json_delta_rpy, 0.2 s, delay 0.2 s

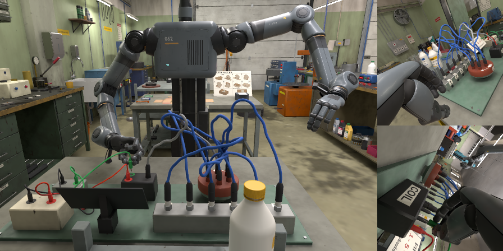R 527 -151 128, 95 27 -13, -26 96 10, 4, tips 17 37 124, 24 58 125, 6 57 125, -13 41 61. L 420 470 222, 17 -39 -90, -82 45 -35, 24, tips 16 -27 124, 25 -67 125, 6 -67 125, -13 -41 66. Base. Camera 1281 106 473, -96 -8 -28, -8 100 -1

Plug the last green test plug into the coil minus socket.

{"right": {"position": {"x": -0.5, "y": -1.1, "z": -5.5}, "grip": 0.00}}
